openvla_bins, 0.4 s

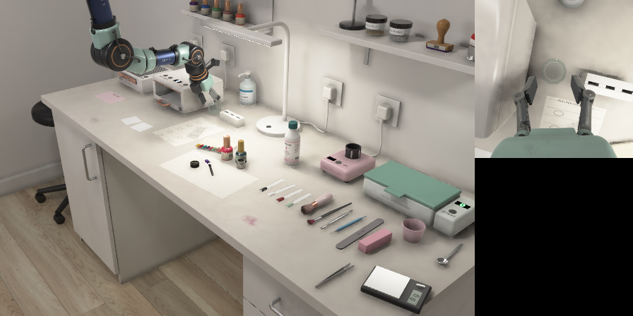R -99 -203 1923, 26 63 73, 81 26 -52, 62. Base. Camera 1511, -1 -89 -46

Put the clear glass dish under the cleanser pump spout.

137 139 146 129 129 128 165 128 128 128
